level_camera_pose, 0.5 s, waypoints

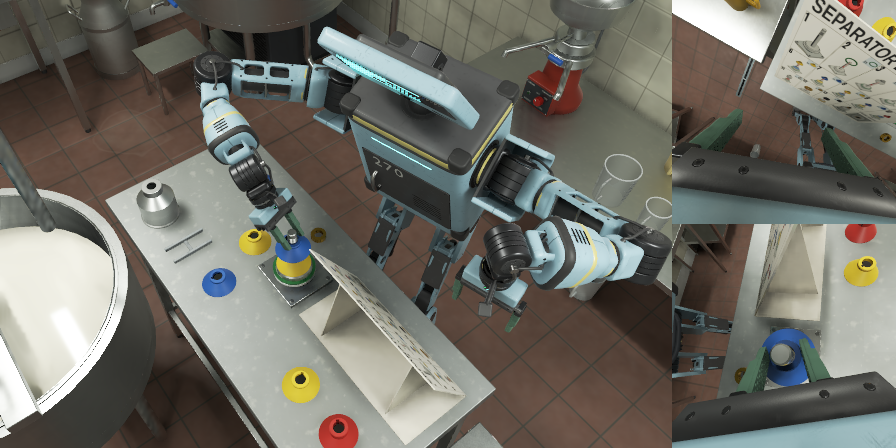R -97 1242 903, 48 82 -32, -57 1 -82, 43. L 306 1078 612, 0 100 0, -79 0 61, 110. Base. Camera 1411, 1 79 61, 100 -1 0
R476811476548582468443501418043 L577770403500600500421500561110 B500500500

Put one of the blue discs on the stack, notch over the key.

R476824476548582468443501418030 L576769403
